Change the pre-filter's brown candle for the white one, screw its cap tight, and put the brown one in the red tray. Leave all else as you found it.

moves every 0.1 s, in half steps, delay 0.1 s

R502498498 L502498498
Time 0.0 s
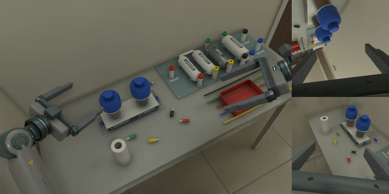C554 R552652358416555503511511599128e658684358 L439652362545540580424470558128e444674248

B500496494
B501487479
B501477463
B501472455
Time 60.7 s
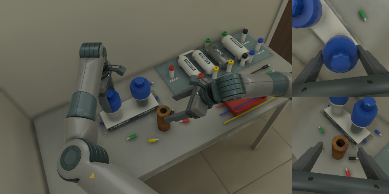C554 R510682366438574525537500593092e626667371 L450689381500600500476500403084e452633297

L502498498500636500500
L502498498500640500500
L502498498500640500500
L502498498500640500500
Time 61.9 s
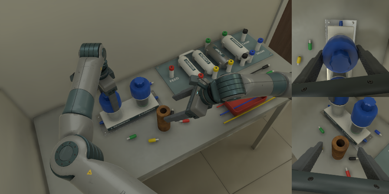C554 R510682366438574525537500593092e626667371 L450689381500600500459500591084e451627296

L504498498500642500500
L504498498500642500500
L504500498500640500500
L504500498500640500500
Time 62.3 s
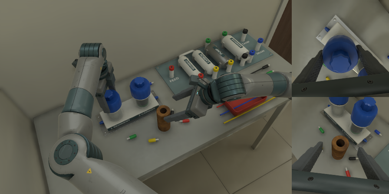C554 R510682366438574525537500593092e626667371 L450690382500600500540500592084e451626296

L504500496500640500500
L504500496500642500500
L504500496500634500500
L504500496500596500500
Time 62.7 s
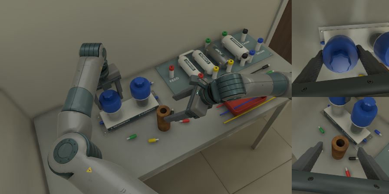C554 R510682366438574525537500593092e626667371 L450690382500600500594500533084e451625296

hold
hold
hold
hold
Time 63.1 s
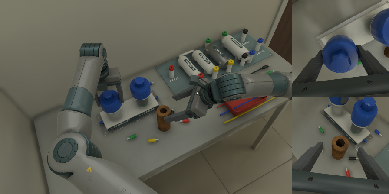C554 R510682366438574525537500593092e626667371 L450690382500600500599500511084e451625296

hold
L504498496500500500516
hold
hold
hold
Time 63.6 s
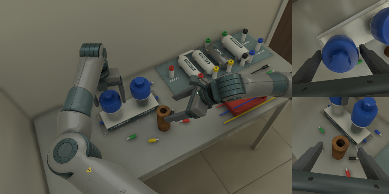C554 R510682365438574525537500593092e626667371 L450690381500600500599500511100e450625296

L502498498500474500500
L502498500500430500500
L504498498500390500500
L504496498500370500500
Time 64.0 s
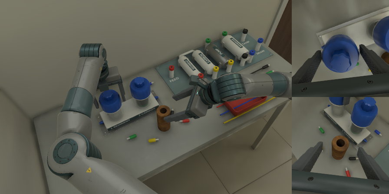C554 R510682366438574525537500593092e626667371 L450690381500600500591500542100e451625296

L502496498500362500500
L502498498500360500500
L502498498500360500500
L504498498500360500500e508516508
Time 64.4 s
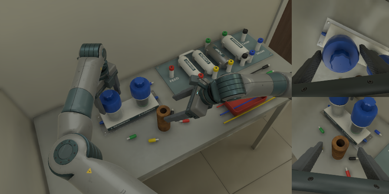C554 R510682366438574525537500593092e626667371 L450690381500600500531500595100e451626296

L504496498500360500500
L504496498500358500500
L502496498500358500500
L502498498500360500500
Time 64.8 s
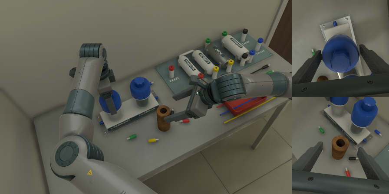C554 R510682366438574525537500593092e626667371 L450690381500600500450500587100e451628296

L502498498500360502500
L502498498500360502500
L502496500500360500500
L504496500500360500500
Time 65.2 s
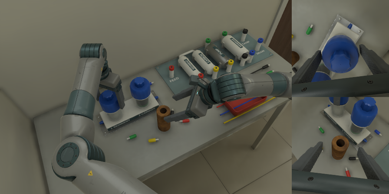C554 R510682366438574525537500593092e626667371 L450690381500600500402500522100e451630296

L502496498500358500500
L502498498500358500500
L502496498500360500500
L504498498500360500500
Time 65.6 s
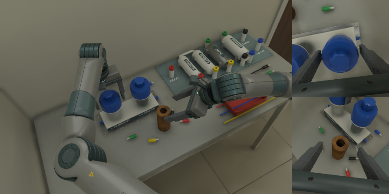C554 R510682366438574525537500593092e626667371 L450690381500600500418500442100e452631296

L504496498500384502500
L504498498500428502500
hold
hold
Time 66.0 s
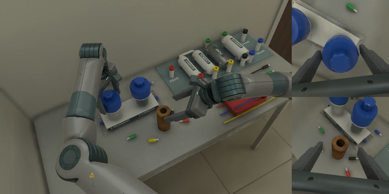C554 R510682366438574525537500593092e626667371 L450690381500600500458500409100e452632296

L502496498500498500460
L502496498500500500460
L502496498500500500460
L502496498500500500490
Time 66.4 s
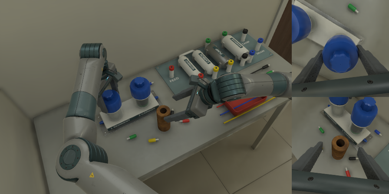C554 R510682366438574525537500593092e626667371 L450690381500600500458500409085e452632296

L502496498500526500490
L502496498500568500490
L502498498500608500500
L502498498500628500500
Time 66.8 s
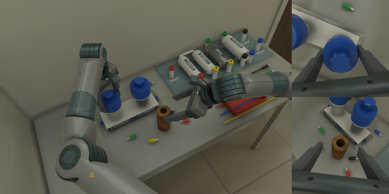C554 R510682366438574525537500593092e626667371 L450690381500600500432500427085e452632296

L502498498500636500500
L502498498500636500500
L502498498500638500500
L504498498500638500500
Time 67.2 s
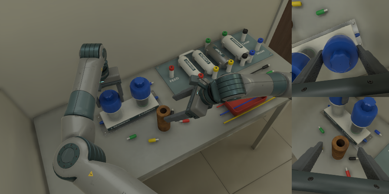C554 R510682365438574525537500593092e626667371 L450690381500600500400500498085e451630296

L504498498500638500500
L504498498500638500500
L504498498500638500500
L504498498500638500500
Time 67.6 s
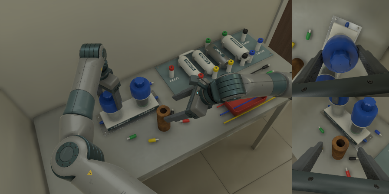C554 R510682366438574525537500593092e626667371 L450690381500600500430500572085e451628296

L504498498500638500500
L504498498500638500500
L504498498500638500500
L504498498500638500500
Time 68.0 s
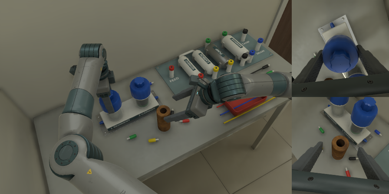C554 R510682366438574525537500593092e626667371 L450690382500600500505500600085e451627296

L504498498500638500500
L504500498500638500500
L504500496500626500500
L504498496500604500500
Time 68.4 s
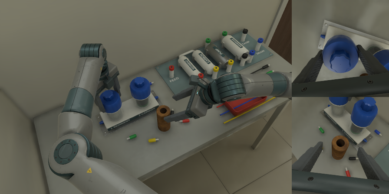C554 R510682366438574525537500593092e626667371 L450690382500600500575500566085e451626296

L504498496500580500500
L504498496500560500500
L504498496500540500500
L504498498500524500500
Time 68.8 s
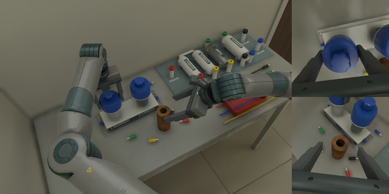C554 R510682366438574525537500593092e626667371 L450690381500600500594500535086e451625296

hold
hold
hold
L502498498500508500531
hold
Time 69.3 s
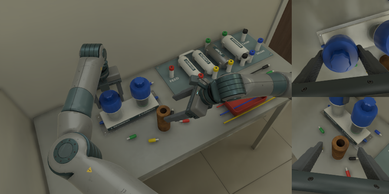C554 R510682365438574525537500593092e626667371 L450690381500600500595500531092e451625296

hold
hold
L502492498
L504470498
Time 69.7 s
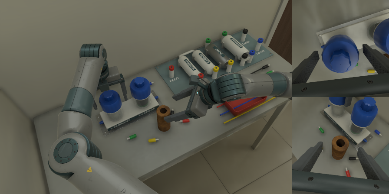C554 R510682366438574525537500593092e626667371 L450690381500600500596500529116e451625296

L504442498
L504406496502500502500
R500500500 L506384494506500504500
R490514503 L513386483517500511500
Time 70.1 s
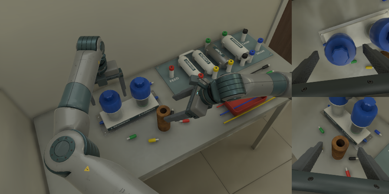C554 R510683366438574525537500593092e626667371 L450677381499600501596500529116e450619295

R476530509 L517402473527500515500
R465544512500500498500 L520426463535500520500
R461546514 L522444461537500520500
R465542512 L522460467531500518500
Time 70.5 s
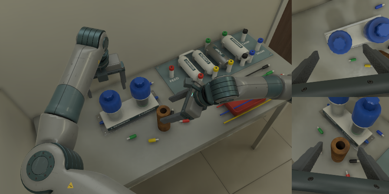C554 R504689368438575524537500593092e623669369 L453663376488597519595506529116e442614282

R473532511 L519470475523500513500
R486520507 L515482487
L508490494506500502500
L504496498
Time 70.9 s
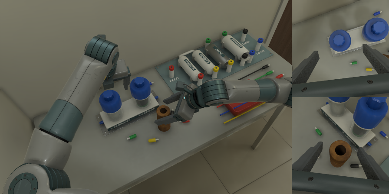C554 R501694369438575524537500593092e621671368 L455660373482594529595508530116e439614275

R502498498500500502460
R502498498500500502460
R504498498500500500460
R502498500500500500460
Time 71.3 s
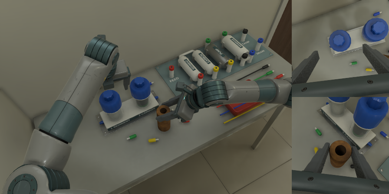C554 R500694369438575524537500593053e621671368 L455660373483594530595508530116e438614275

R502498500500500500490
R502498500500500500490
R502492498500500500490
R502470498
R502442498
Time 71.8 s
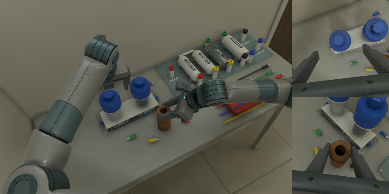C554 R500693369438575524537500593053e621670368 L455660373483594529595508530116e438614275

R502406498
R502380498
R502364498
R508362500
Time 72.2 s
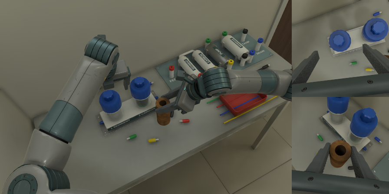C554 R500675369438575524537500593053e617660372 L455660373483594530595508530116e438614275

R528374507500504500500
R551396515500510500500
R587444526500516500500
R612486534500520500500
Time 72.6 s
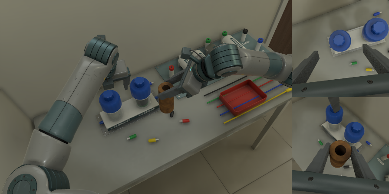C554 R507657371439575527541500591053e617650377 L455660373483594530595508530116e438614275

R630516541500522500500
R636528541500524500500
R636532541500526500500
R636532541500526500500
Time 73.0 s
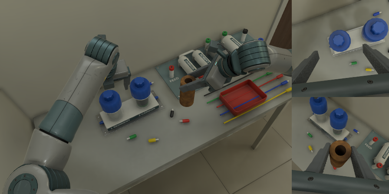C554 R529661379443574535553501585053e636655379 L455660373483594530595508530116e438614275

R636532541500526498500
R638532541500524498500
R638530541500524498500
R638530541500524500500
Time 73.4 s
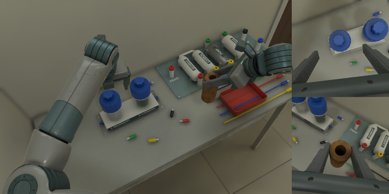C554 R552666386449575543565500576053e657659378 L455660373483594530595508530116e438614275

R638530541500526500500
R636530539500526500500
R632528539500524498500
R626526536500522498500
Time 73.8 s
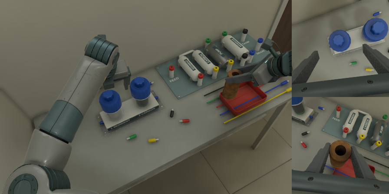C554 R575672393456575550575501566053e679661372 L455660373483594530595508530116e438614275

R605520531500520498500
R579516522500514500500
R545508512
R522504505502504500500
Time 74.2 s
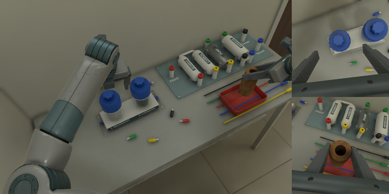C554 R590675398461575553581501559053e694660366 L455660373483594530595508530116e438614275

hold
hold
hold
hold
hold
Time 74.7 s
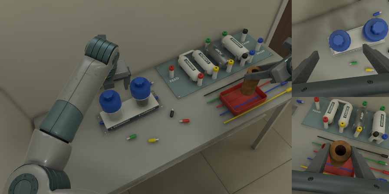C554 R591675398461574554581500558053e694660366 L455660373483594529595508530116e438614275

R500496496
L498498496
hold
R500498498
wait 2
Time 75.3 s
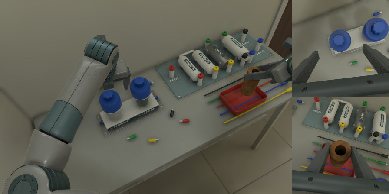C554 R591675398461574554581500558053e694660366 L455660373483594530595508530116e438614275

R500520500
R500542502
R500564506e513526477
R500572506
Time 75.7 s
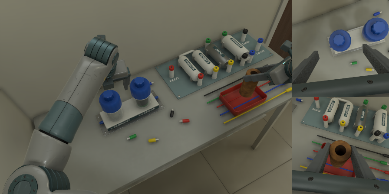C554 R591681399461574554581500558053e695663364 L455660373483594529595508530116e438614275

R500562504
R500548502
R500536500
R500528498
